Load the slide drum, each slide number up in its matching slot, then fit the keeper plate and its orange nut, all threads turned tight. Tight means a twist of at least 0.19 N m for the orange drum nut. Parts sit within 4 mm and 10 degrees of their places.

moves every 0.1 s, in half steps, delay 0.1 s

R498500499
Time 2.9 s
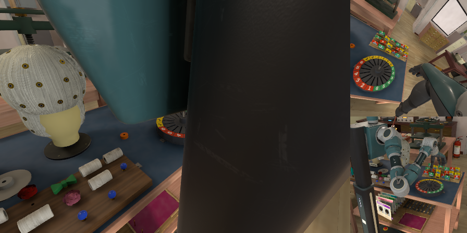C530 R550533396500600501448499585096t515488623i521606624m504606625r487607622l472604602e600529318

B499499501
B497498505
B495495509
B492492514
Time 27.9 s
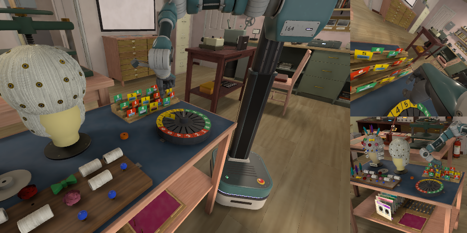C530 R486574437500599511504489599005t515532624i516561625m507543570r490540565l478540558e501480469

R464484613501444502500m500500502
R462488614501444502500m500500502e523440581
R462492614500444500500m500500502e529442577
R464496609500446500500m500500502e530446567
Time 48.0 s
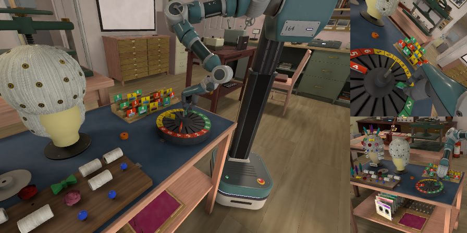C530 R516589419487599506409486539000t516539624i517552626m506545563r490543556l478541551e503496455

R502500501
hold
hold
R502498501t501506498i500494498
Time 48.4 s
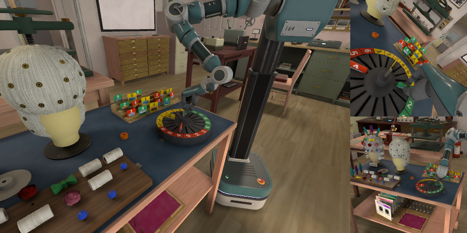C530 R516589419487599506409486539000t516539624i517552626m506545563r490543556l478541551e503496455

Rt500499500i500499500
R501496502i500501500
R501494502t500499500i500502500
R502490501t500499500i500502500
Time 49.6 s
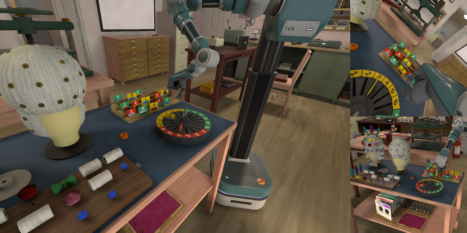C530 R497574432488599507416487552006t515531624i515563626m506542572r490541562l479539557e501476472

R399486566500524500500m500501502r500500502l500500502
R399492566498524501500r500500502
R401496563498524501500m500500501r500500502
R401500563500522500500e507484517
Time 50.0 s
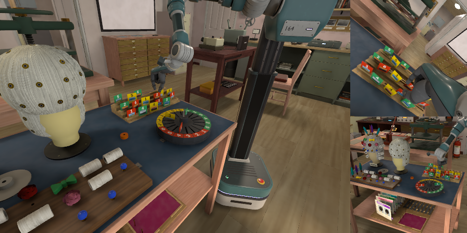C530 R475572445490599508426488566006t515531624i515562626m506543574r490541565l478539559e504467480

R407504562500520500500r500499501l501500501e503498512
R419506554498518501500
R436508542498516501500
R458510528500510500500
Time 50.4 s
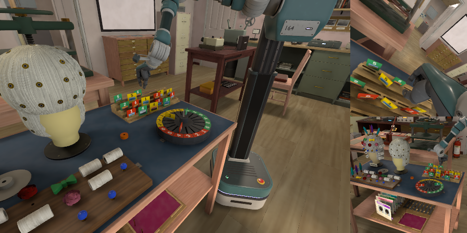C530 R457574457492599508436489576006t515531624i515562626m506543574r490540566l479539560e504466481

R477508516501506502500
R492504508
hold
hold
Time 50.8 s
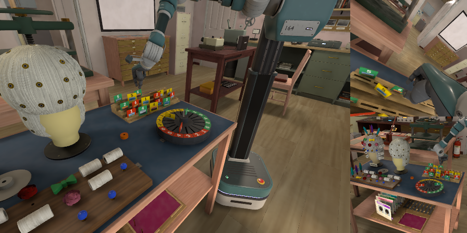C530 R454575459491599508438488578006t515531624i515562626m506543574r490540566l479539560e504467480

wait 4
R504500499
hold
hold
R502498499
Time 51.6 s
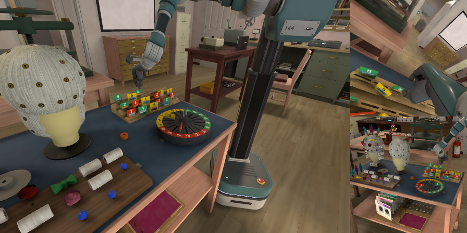C530 R454575459491599508438488578006t515531624i515562626m506543574r490540566l479539560e504467480

hold
R502500499
R502506499
R502514501
R502522501502498499500
R502526499
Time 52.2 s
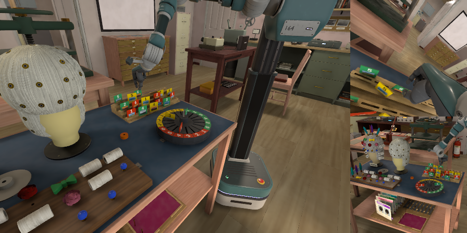C530 R454578459492599509437488577006t515531624i515562626m506543574r490540566l479539560e503469479

R502520499500500500500
R504512499t500502500i500496500
R504506501t500505500i501494500
R502504501i501494500
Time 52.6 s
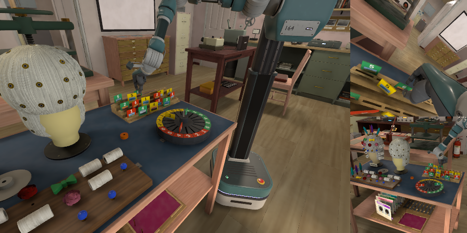C530 R454582459492599509437488577001t515534624i516558626m506543574r490540566l479539560e502471477

Rt500504500i501493500
Rt500504500i501494499
Rt500504500
Rt500504500
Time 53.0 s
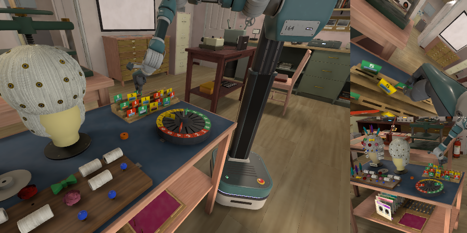C530 R454582459492599509437488577000t515537625i517551625m506543574r490540566l479539560e502471477

R502496501t500504498i500497499
R502488499t501509497i501493498m500500498r500500498l500500498
R502476499t502513495i502489496m500500497r500500497
R502454501m500500497l501500497
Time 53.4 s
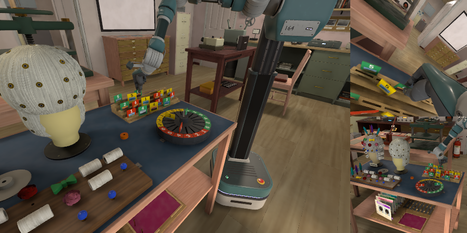C530 R454579459492599509437488577000t515537624i517550625m506543573r490540564l479539558e503470478

R506432498500502500500t502514496i502489496m500500497r500500497l501500497
R517418487500508500500m500500497r500500497
R536418470502516499500m500500497l500500498e511482526
R560430447501528498500t502512496i501488495m500500497r500500497l500500498
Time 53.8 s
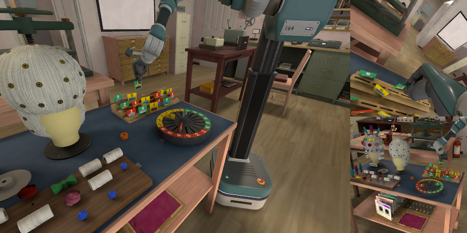C530 R457564456492599510442488581000t515538624i518550625m506543569r490540561l479539555e505463484

R580444427501538498500
R592462416503544495500m500500497r500501497l500501498
R595476415503546495500
R597486414503548495500m500500497r500501498l500501498
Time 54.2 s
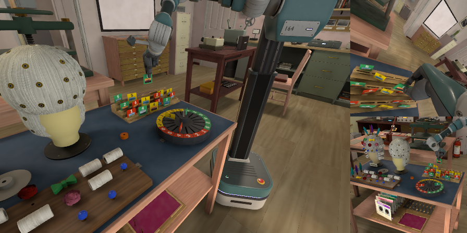C530 R478554438499599513472487595000t515539624i518551626m506543565r490541558l479540553e503469479

R599492414502548493500
R601500413500548494500
R599506414500548494500m500501499r499501499l500501499
R600512416500548494500
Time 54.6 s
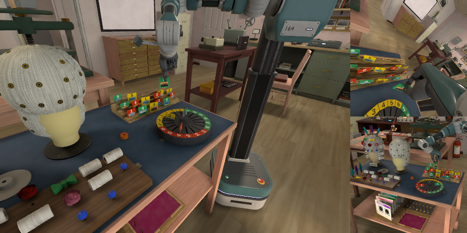C530 R496554422506599513501487599000t515539624i518551626m506544564r490541557l478541552e501481465

R600518416500548494500
R598528418499546496500m500501499r500502499
R595536421499544496500e510540435
R587552430498540494500
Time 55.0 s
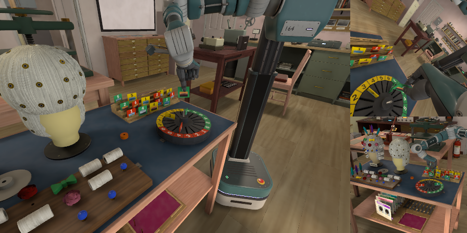C530 R517559404513599510533486593000t515539624i518551626m506545563r490543556l478542551e502491450

R573564439497536497500
R546574463498524499500
R523574484498512499500
R508558498
